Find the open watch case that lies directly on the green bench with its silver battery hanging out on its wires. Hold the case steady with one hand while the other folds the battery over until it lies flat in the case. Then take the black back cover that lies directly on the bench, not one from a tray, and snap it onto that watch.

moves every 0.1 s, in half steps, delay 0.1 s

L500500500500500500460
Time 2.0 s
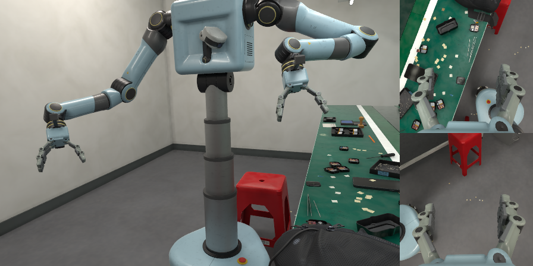C512 R386563462535567434412499452104e416510560 L574530444502584445401511513104e647476506

L500502498500496502460
L499504494499488506460
L498508486498478512468
L497512479498472516500
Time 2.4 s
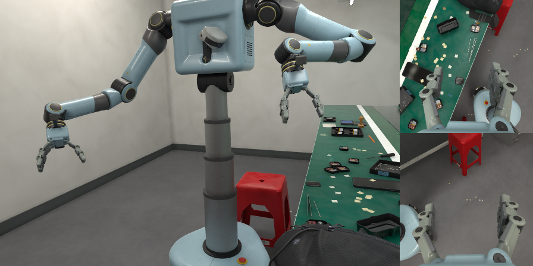C512 R386564462535567434412499452104e416510560 L574531443502584445401508508075e646479507

L495514477497468518500
L495514479495466520500
L495514479495466520500
L495514477495466518500
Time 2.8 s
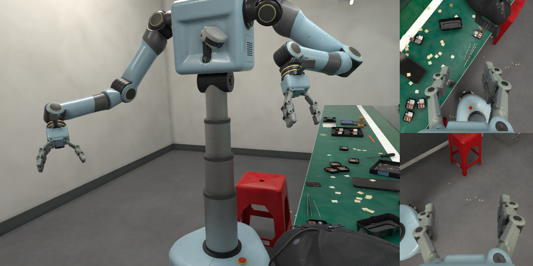C512 R386564462535567434412499452104e416510560 L573534439504583444401495486063e638492513

L495514477497466518500
L495514477497466518500
L497514477497466518500
L497514477497466520500
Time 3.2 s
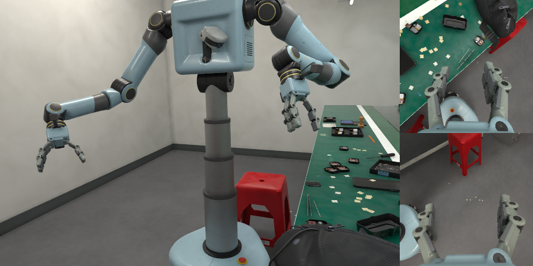C512 R386564462535567434412499452104e416510560 L572537434507582444409483463062e630502516

L495514477495466520500
L495514477495466520500
L495514479497466520500
L495514477497466520500
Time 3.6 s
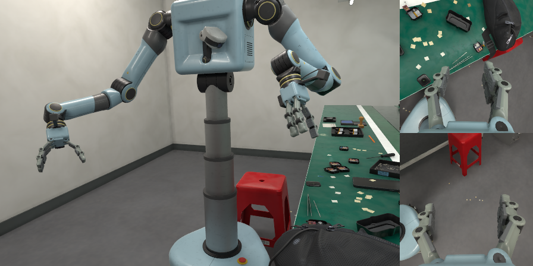C512 R386564462535567434412499452104e416510560 L571540429509582444424470443063e622509516

L495516477499466520500
L495516477499468520500
L495514477497468520500
L495514477497466520500
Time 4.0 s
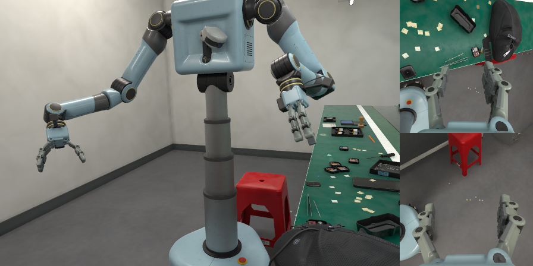C512 R386564462535567434412499452104e416510560 L570543424510583446444460427063e616512514

L495514477497466520500
L495514477497468520500
L495514477497468520500
L495514477499466522500
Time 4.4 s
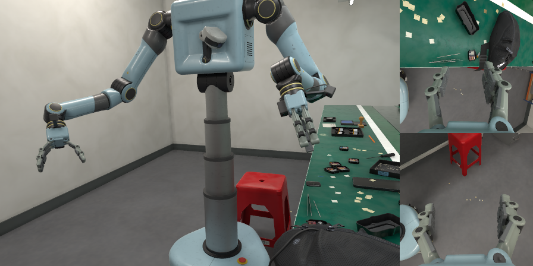C512 R386564462535567434412499452104e416510560 L569546419511584447469452418063e611515512

L495514477499466522500
L495516477499468520500
L495516477499468520500
L495516477499468520500
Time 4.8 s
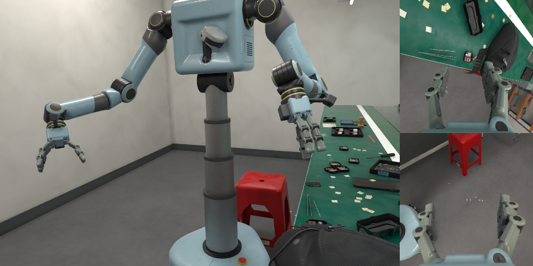C512 R386564462535567434412499452104e416510560 L568550415511585449496449414063e607516509

L496514475499468522500
L495514477499468522500
L495514477501466520500
L493518479501466520500
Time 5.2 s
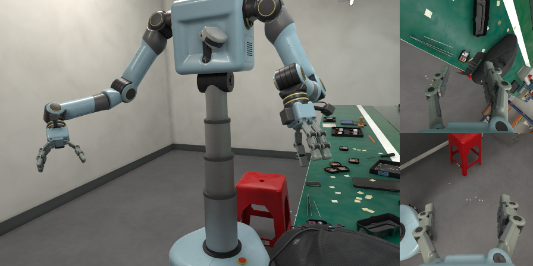C512 R386564462535567434412499452104e416510560 L567553410509587451524450416063e603517505

L493520477501468520500
L495522481501468520500
L497522481503468521500
L496524483503468521500
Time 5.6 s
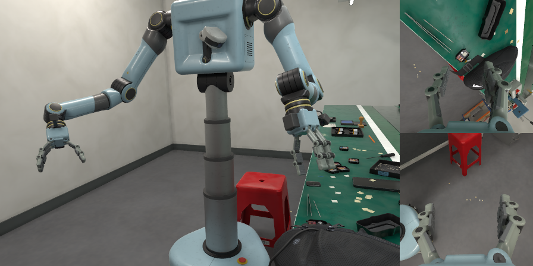C512 R386564462535567434412499452104e416510560 L566557405508589455549457424063e599517501

L497524481503468521500
L496524483503466521500
L495522481503466521500
L495524481503468521500
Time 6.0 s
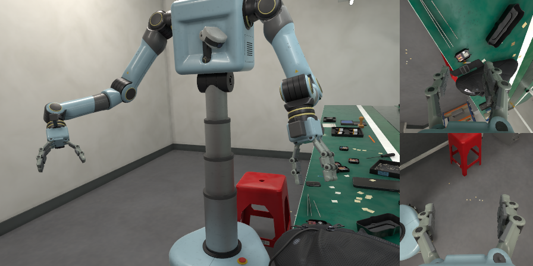C512 R386564462535567434412499452104e416510560 L565563401505591458571467438063e597517497

L495524481503468521500
L496526483503468521500
L496522483503470521500
L496520487504474517500
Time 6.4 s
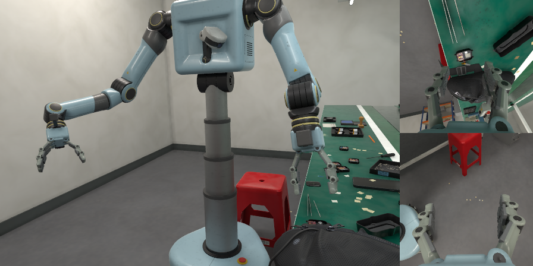C512 R386564462535567434412499452104e416510560 L564568397501592461587481455063e594516494

L497514490502478512500
L497510492501484510500
L499506496501490506500
hold
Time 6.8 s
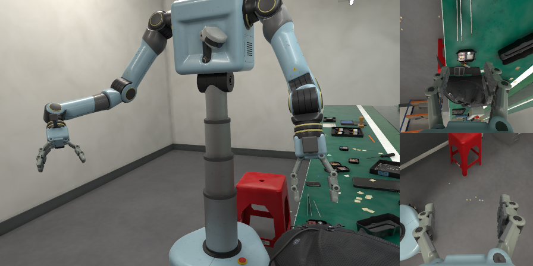C512 R386564462535567434412499452104e416510560 L564571395498593463594489468063e593515491

hold
hold
hold
L500504498508500501500
L503512494516500500500
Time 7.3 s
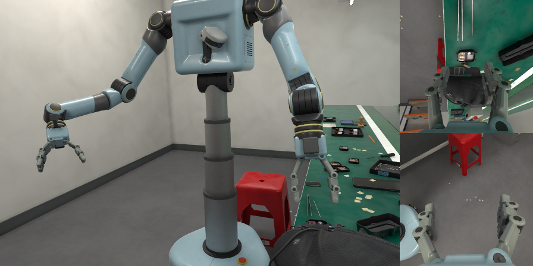C512 R386564462535567434412499452104e416510560 L564571395498593463594490468062e593515491

L503518490527498498500
L503524490533498497500
L501524490537496497500
L501526490537496497500
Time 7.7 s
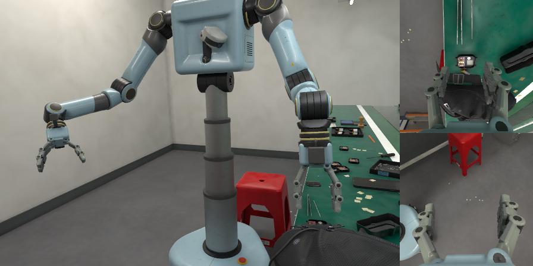C512 R386564462535567434412499452104e416510560 L564575393499598482595495468063e587512482

L501530492529498498500
L500538498518500499500
L502534502
L502520502
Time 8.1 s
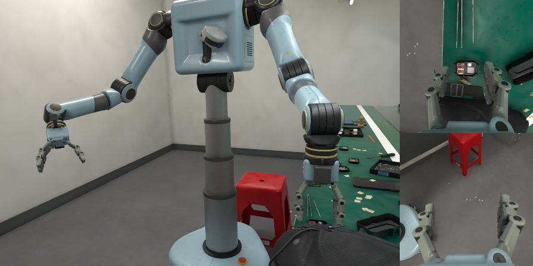C512 R386564462535567434412499452104e416510560 L564583392500600500595500468063e577503468

L502510500
L500506500
hold
hold
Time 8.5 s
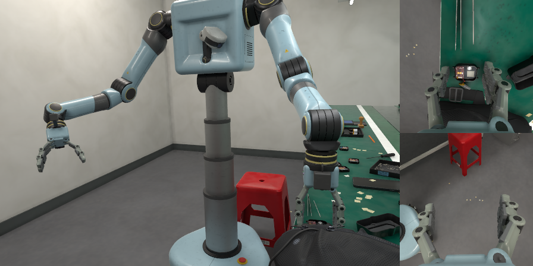C512 R386564462535567434412499452104e416510560 L564585392500600500595500469063e575501466

L500498500500500500474
hold
hold
hold
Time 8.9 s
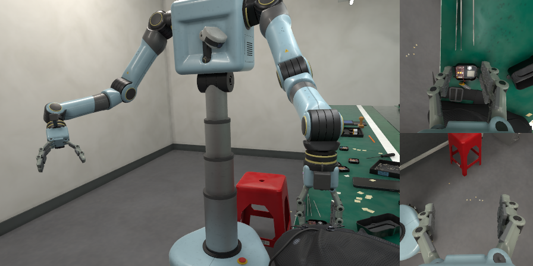C512 R386564462535567434412499452104e416510560 L564585392500600500595500469047e575501466

hold
hold
hold
hold
L502486502
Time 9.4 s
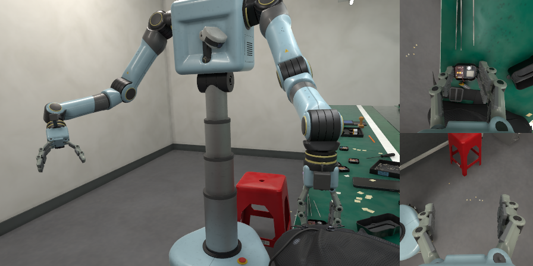C512 R386564462535567434412499452104e416510560 L564585392500600500595500469045e575501466

L500468500
L500448500
L502434500
L502434500
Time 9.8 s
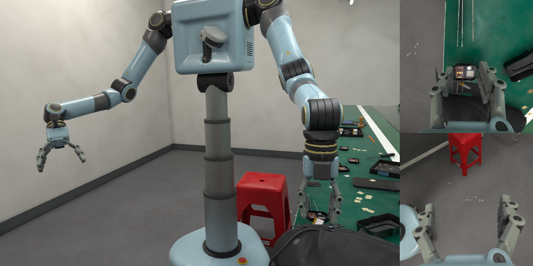C512 R386564462535567434412499452104e416510560 L564577392500600500595500469045e577503468

L500442500
L500458500
L500472500
hold
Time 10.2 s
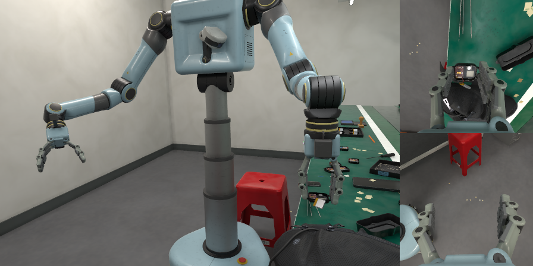C512 R386564462535567434412499452104e416510560 L564567392500600500595500468045e581504469

L500496500
hold
hold
R507494495501500496472 L485488504500506502500
R516488488503502492500 L469474508501516506500
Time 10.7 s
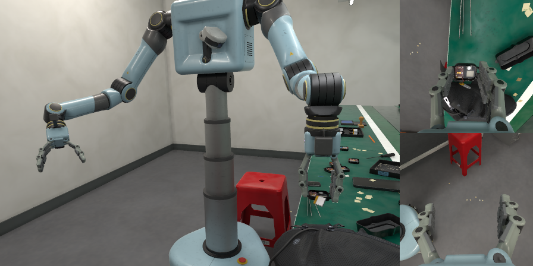C512 R386564462535567434412499452104e416510560 L564566392500600500595500469045e581503469

R525480477506504489500 L448462513503526508500
R530476472506504487500 L435454515503532510500
R535474471506504487500 L429448516502536512500
R535474471506504487500 L427448518502536512500
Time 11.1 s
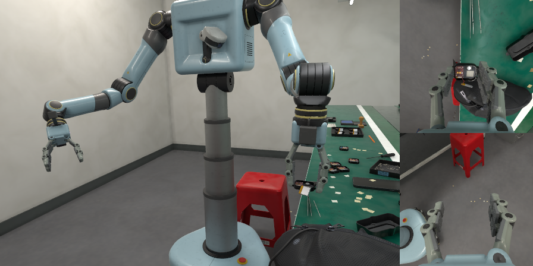C512 R391560459538566436411507454076e417510557 L555559394495600501589505454045e579504470

R535474471508502485500 L427454518502536512500
R533474470508502485500 L423462517502536512500
R535476469508502485500 L421470517500536512500
R535476471508502487500 L419474519500536512500
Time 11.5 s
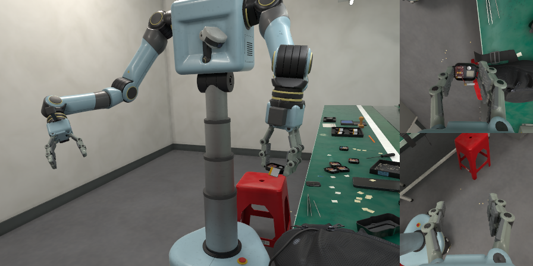C512 R398555452544565438412518457076e419509552 L540550397488599504573512433045e572504469

R535474471508502487500 L418478520498536512500
R533474470508502487500 L419478519498536514500
R535476471508502487500 L419478519498536514500
R535474471508502487500 L420476519498536512500
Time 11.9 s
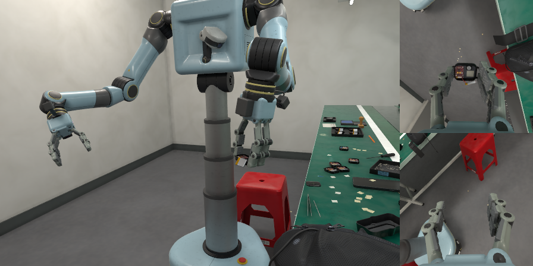C512 R404551446549565441413529460076e422508546 L523545401481598507553516417045e563504470

R534474473510502487500 L420478519496534512500
R533474470510500487500 L420476519494534511500
R535476471510500489500 L422478519496536512500
R535474471510500489500 L423476517496536514500
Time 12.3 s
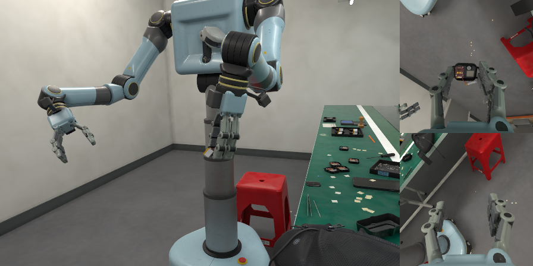C512 R411546441554564445416539463076e424505539 L507541404475596510529518406045e553502470

R534474473512500490500 L423478517494534513500
R535474471512500490500 L422478519492534513500
R535474471511500492500 L422478519494536511500
R535476471511500492500 L423478517494536511500
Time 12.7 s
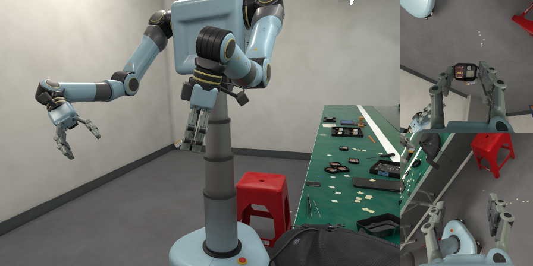C512 R418541434559564450419548466076e426502531 L491536408470594513504515401045e543498470

R535476471511500492500 L425478517492534511500
R534474473511500492500 L424478519492534513500
R532474472511500492500 L424476519492534513500
R532476472511500492500 L427478518492534511500
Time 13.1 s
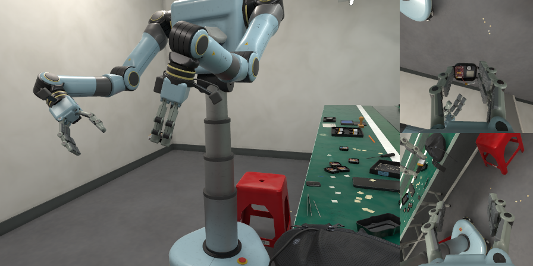C512 R425536428562564455422555471076e428496524 L476532411467593517478510403045e534492469

R530478474511498494500 L433480515492530511500
R525480479509498495500 L444482512493526509500
R518484484507500497500 L458486510495520507500
R514488490504500499500 L471490508497514506500
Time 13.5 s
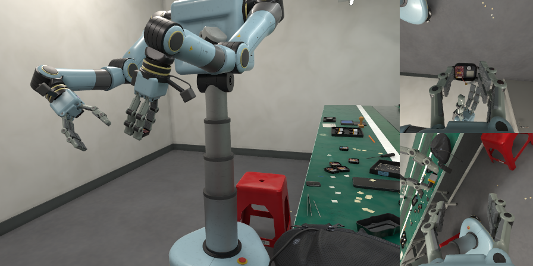C512 R431532423566564460425561475076e430489517 L462528414464591520457503410045e526485469

R509494495504500499500 L485494506497508504500
hold
hold
hold
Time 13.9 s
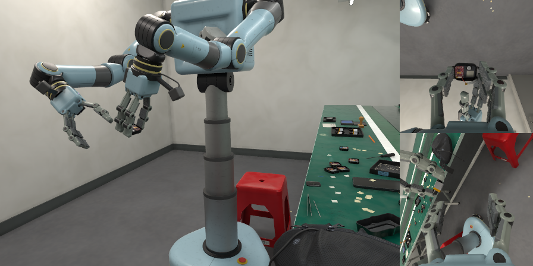C512 R433530422567564462426563476076e430487514 L458527415464591521450500413045e524482468

hold
hold
R505514495
R512528488498500500500
R523530481 L500498500
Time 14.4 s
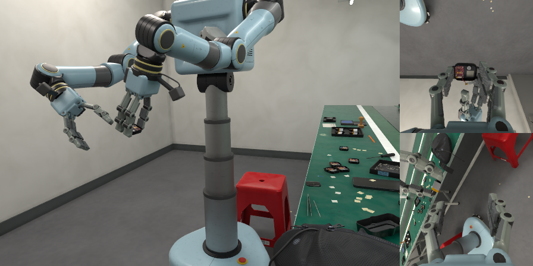C512 R434532421567564462426563476076e430486514 L458527415464591521451500413045e524483468

R529520478
R529502482
R522488487
R515480492
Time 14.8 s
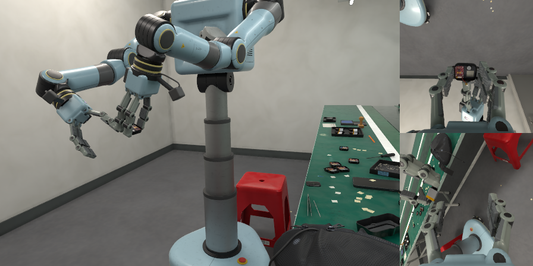C512 R439535417567564462426563476076e432482510 L458527415464591521451500413045e524482468

R513476496
R513474496502500502500
R513476496505500507500
R515476496506500511500
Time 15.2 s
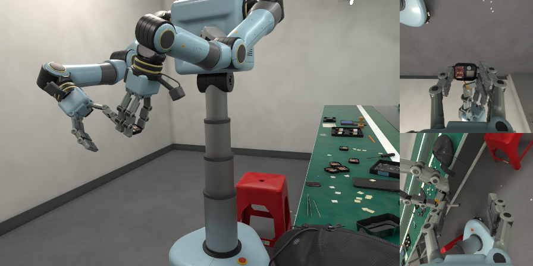C512 R441531416566565462425562477075e434484510 L458527415464591521451500413045e524482468

R517478496510500516500
R521482497511500520500
R523484497511500522500
R526492500511500520500
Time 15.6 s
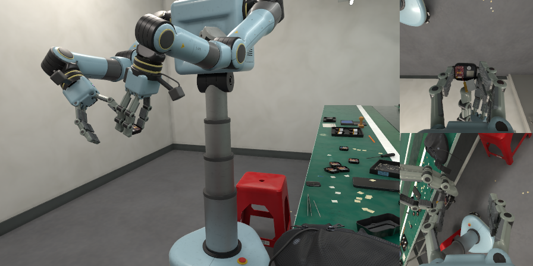C512 R444527415558574467418555481076e439484509 L458527415464591521451500413045e524482468

R527498498510500518500
R521506497506500511500
R515510496
R505512497
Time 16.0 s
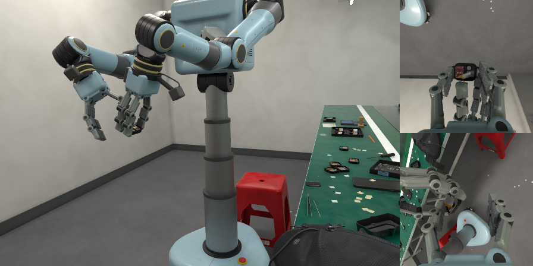C512 R449527414550582471413547484076e445484507 L458527415464591521451500413045e524482468

R498508498
R494508499
R494508501
R494510501
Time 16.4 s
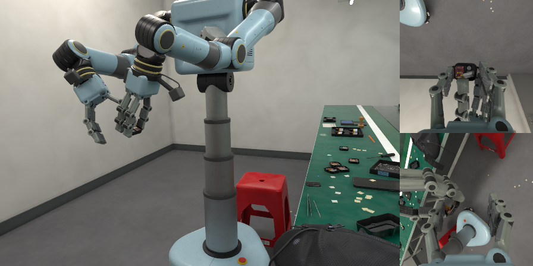C512 R449529414550581471413547484076e444483506 L458527415464591521451500413045e524482468

R494508501
R494504499
R492506497
R493506495
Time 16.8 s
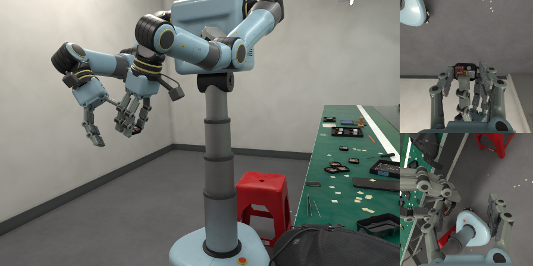C512 R448530414550581471414548484077e444482506 L458527415463591520451500413045e524482468

R491504495
R492504497
R492502497500500502500
R492494497
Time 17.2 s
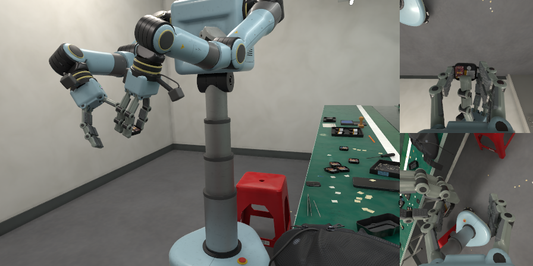C512 R447531413551581471414548483077e442479505 L458528415464591520451500413045e524482468

R494484501
R491474507498500498500
R488466512497500495500
R479466517495500493500
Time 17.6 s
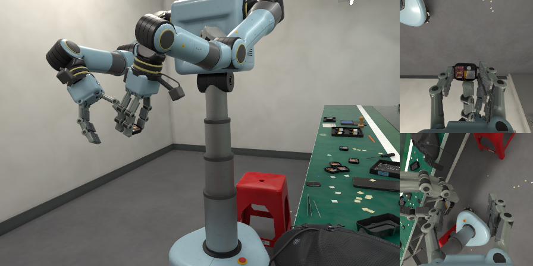C512 R445527413551581471414548483076e442479505 L458527415464591521451500413045e524482468

R475472519495500491500
R480482513
hold
hold
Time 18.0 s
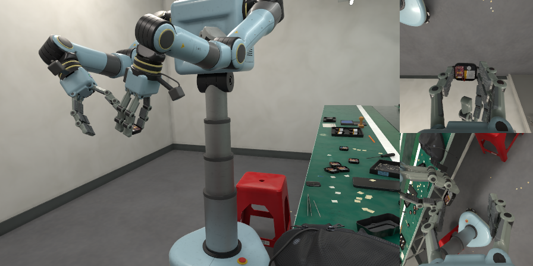C512 R441522416555578469416552482076e439483508 L458527415464591521451500413045e524482468

hold
hold
R486496512 L517504496503492496500
R470492524 L535510493505484495500
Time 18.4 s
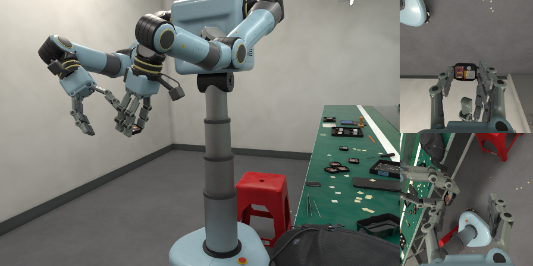C512 R441522416555578469416552482076e439483508 L458527415464591521451500413045e524482468

R452488538 L556518488505476493500
R445484547 L566524487507470491500
R436484551 L577526485508466489500
R434484551 L577524485508466489500
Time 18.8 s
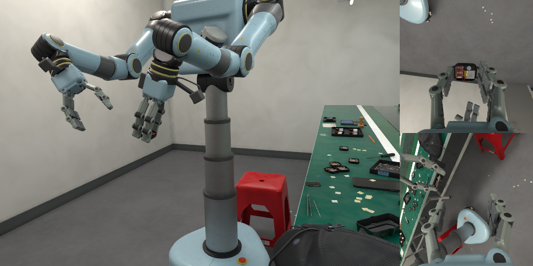C512 R431520424554578468416551482076e434487512 L470531412465592518468507406045e530489469

R436484551 L577524483508466489500
R438482550 L577524483508466489500
R443484544 L577526483508466487500
R452488538 L577526483506466487500
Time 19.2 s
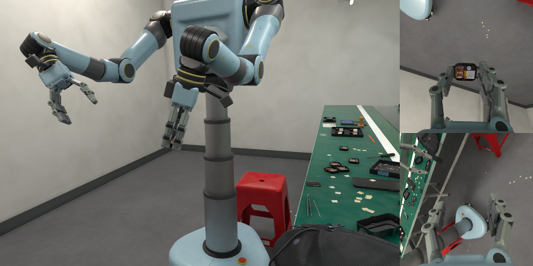C512 R418517434554578468416551482076e426489519 L485536409468594515492513401045e539496470

R463490529 L577524483506464489500
R475494521 L579526483506464489500
R486494510 L579526483506466489500
L579524483506466489500
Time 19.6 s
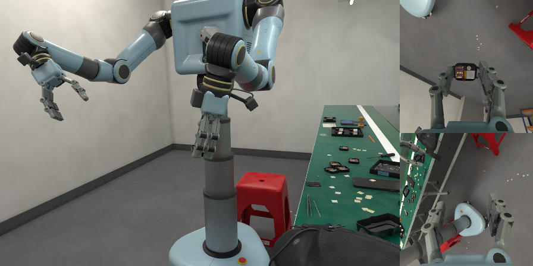C512 R411515439555578469416552482076e420490523 L501542405472595512518517403045e548501470

L579526483504466488500
L581524483504466488500
L581526483504466488500
L581524483504464488500
